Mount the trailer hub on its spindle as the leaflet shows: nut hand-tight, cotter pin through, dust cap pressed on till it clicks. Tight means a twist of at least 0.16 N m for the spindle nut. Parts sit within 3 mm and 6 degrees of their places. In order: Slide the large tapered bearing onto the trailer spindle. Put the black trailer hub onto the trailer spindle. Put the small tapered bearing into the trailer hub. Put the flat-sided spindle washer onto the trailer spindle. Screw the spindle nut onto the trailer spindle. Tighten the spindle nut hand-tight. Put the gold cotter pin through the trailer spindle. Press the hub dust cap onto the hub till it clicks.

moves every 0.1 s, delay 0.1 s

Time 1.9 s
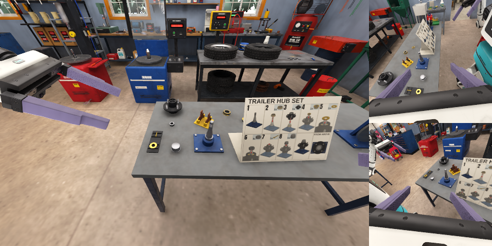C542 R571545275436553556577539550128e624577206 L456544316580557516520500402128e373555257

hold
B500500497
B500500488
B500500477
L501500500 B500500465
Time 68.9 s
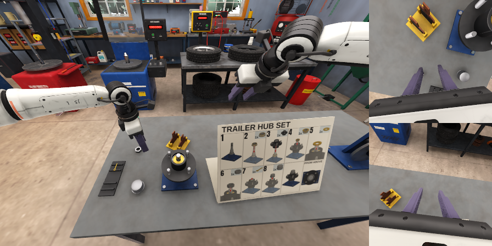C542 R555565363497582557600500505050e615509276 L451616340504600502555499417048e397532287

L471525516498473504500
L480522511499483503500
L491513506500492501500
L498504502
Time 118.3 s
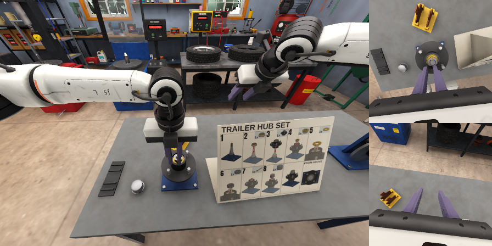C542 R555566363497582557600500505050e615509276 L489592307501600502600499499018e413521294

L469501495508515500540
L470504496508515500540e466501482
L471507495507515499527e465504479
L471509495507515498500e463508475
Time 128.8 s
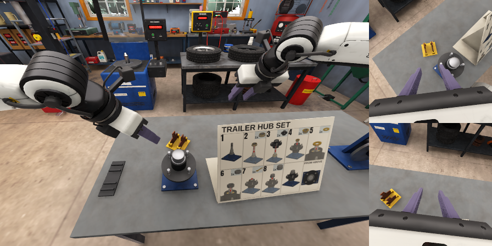C542 R555566363497582557600500505050e615509276 L471578321524589539585500448058e383524273

L500500500
hold
hold
hold
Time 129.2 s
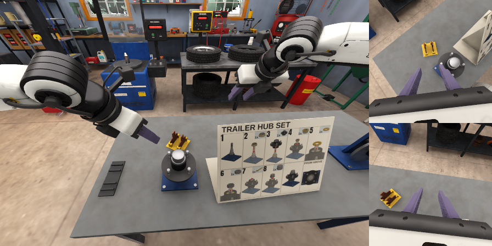C542 R555566363497582557600500505050e615509276 L471578321524589539585500448058e383523273

hold
hold
hold
hold
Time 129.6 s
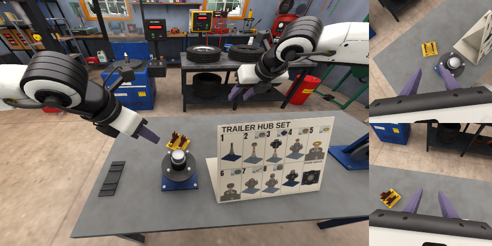C542 R555566363497582557600500505050e615509276 L471578321524589539585500448058e383523274

hold
hold
hold
hold
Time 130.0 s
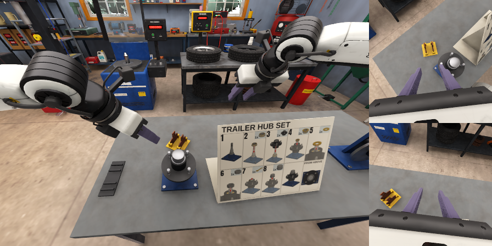C542 R555566363497582557600500505050e615509276 L471578321524589539585500448058e383523274

done
